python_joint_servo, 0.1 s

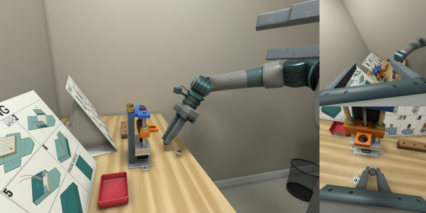R joints 63 57 -67 123 -130 85 65, 625 -311 45, 51 -3 -86, -6 -100 0, 27. L joints 88 47 -69 139 38 -39 -136, 532 -16 405, 52 -85 -7, -82 -47 -32, 128. Torso joints 621. Base. Camera 836 242 358, -29 -92 -28, -96 29 4
right.servo_j([1.100, 0.999, -1.166, 2.148, -2.270, 1.476, 1.130])
right.gripper.move(0.027)
left.servo_j([1.544, 0.820, -1.209, 2.434, 0.669, -0.683, -2.368])
left.gripper.move(0.128)
torso.move(0.621)
base.move(0.000, 0.000, 0.000)

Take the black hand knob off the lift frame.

right.servo_j([1.061, 0.998, -1.179, 2.136, -2.312, 1.440, 1.133])
right.gripper.move(0.000)
